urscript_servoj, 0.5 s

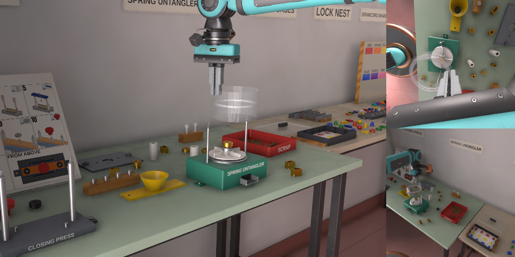R joints -15 -5 102 -1 83 86, 583 138 232, 0 -1 -100, 95 32 0, 4. Camera -207 982 396, 70 -68 -23, -69 -72 2
servoj([-0.2629, -0.0952, 1.7818, -0.0100, 1.4563, 1.5047])
rq_move(246)

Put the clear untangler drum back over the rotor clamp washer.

servoj([-0.3010, -0.0589, 1.8981, -0.0022, 1.3064, 1.2411])
rq_move(255)
